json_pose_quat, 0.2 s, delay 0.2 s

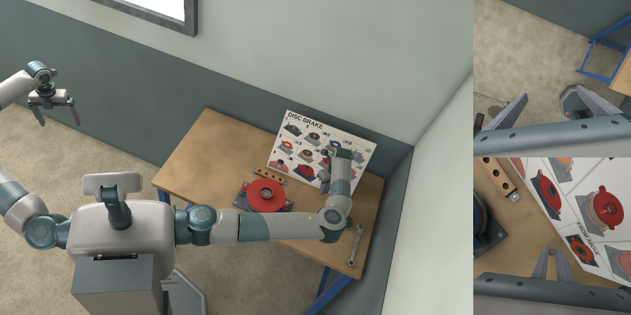R 359 -807 55, -1 0 -100, 30 -95 0, 18. L 595 323 270, 0 0 -100, 0 -100 0, 128. Base. Camera -464 -218 1442, 59 -12 -80, -8 -99 8
{"right": {"position": [0.359, -0.807, 0.055], "rotation": [0.002, -0.988, -0.152, 0.002], "gripper": 0.018}, "left": {"position": [0.595, 0.323, 0.270], "rotation": [0.000, -1.000, 0.000, 0.001], "gripper": 0.128}, "base": [0.000, 0.000, 0.000]}

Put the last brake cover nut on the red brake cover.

{"right": {"position": [0.362, -0.750, 0.126], "rotation": [0.002, -0.935, -0.354, 0.002], "gripper": 0.012}, "left": {"rotation": [0.000, -1.000, -0.001, 0.001]}}
